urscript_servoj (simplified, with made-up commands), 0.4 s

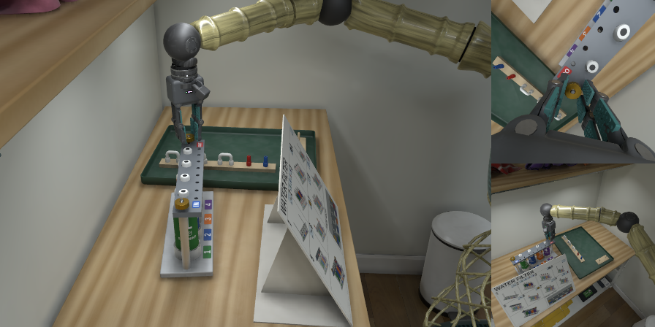R joints 105 26 72 67 -73 -86 -75, 933 -139 1003, -1 0 -100, 92 40 0, 27. Torso joints 598. Base. Camera 815 1047 1557, -2 -88 -48, -100 2 0
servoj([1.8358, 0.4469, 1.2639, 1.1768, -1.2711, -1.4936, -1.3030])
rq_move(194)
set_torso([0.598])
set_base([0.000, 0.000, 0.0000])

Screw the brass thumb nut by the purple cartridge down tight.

servoj([1.8749, 0.4383, 1.1898, 1.1826, -1.2150, -1.4493, -0.4591])
rq_move(255)
set_base([0.000, 0.000, -0.0001])
